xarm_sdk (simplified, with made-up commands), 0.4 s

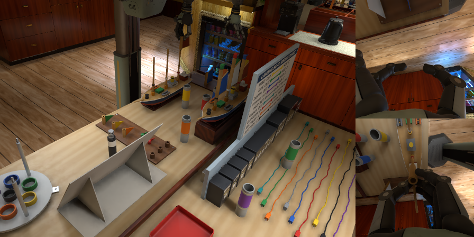R 426 -126 1192, -5 -2 -100, -99 14 5, 0, tips 0 -11 144, 23 9 146, 0 6 146, -23 7 146. L 582 293 1141, 0 0 -100, -91 43 0, 32, tips 0 26 129, 23 -103 129, 0 -24 131, -23 -103 129. Base. Camera 1202 -1549 1726, -39 72 -57, 85 52 7
right.set_servo_cartesian([425.8, -126.0, 1191.7, 177.4, -1.2, -97.7])
right.set_gripper_position(0)
right.move_thumb(0.0, -10.9, 144.2)
right.move_index(23.0, 9.3, 146.2)
right.move_middle(0.0, 5.9, 145.7)
right.move_ring(-23.0, 6.5, 145.8)
left.set_servo_cartesian([581.6, 292.6, 1141.4, -179.9, -0.3, -115.2])
left.set_gripper_position(214)
left.move_thumb(0.0, 25.6, 129.2)
left.move_index(23.0, -102.6, 128.9)
left.move_middle(0.0, -23.9, 130.7)
left.move_ring(-23.0, -102.6, 129.2)
base.move(0.0, 0.0, 0.0)

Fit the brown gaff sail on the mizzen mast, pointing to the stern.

right.set_servo_cartesian([425.5, -126.8, 1183.1, 177.3, -1.2, -97.7])
right.move_thumb(0.0, -2.8, 141.0)
right.move_index(23.0, 0.6, 142.4)
right.move_middle(0.0, 2.9, 144.3)
right.move_ring(-23.0, 2.7, 143.7)
left.set_servo_cartesian([581.8, 292.8, 1141.3, -179.9, -0.2, -115.2])
left.set_gripper_position(215)
left.move_thumb(0.0, 25.9, 129.5)
left.move_middle(0.0, -23.8, 130.5)
left.move_ring(-23.0, -102.7, 129.4)
